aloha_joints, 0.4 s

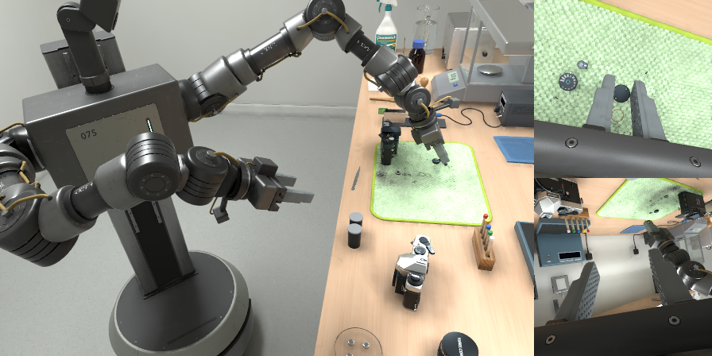R joints 92 -6 -64 68 -57 6 77, 550 248 248, 3 86 -51, -100 3 -1, 52. L joints -32 125 -17 83 -25 7 -20, 478 780 70, 33 39 -86, 76 -65 0, 18. Torso joints 554. Camera 1049 -57 704, -73 35 -59, 50 86 -10
[-0.561, 2.189, -0.298, 1.440, -0.444, 0.123, -0.357, 0.16, 1.605, -0.113, -1.119, 1.185, -0.996, 0.106, 1.342, 0.48, 0.554]

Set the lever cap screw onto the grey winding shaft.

[-0.191, 2.248, -0.561, 1.738, -0.481, 0.044, -0.359, 0.14, 1.605, -0.112, -1.119, 1.187, -0.996, 0.104, 1.343, 0.48, 0.554]
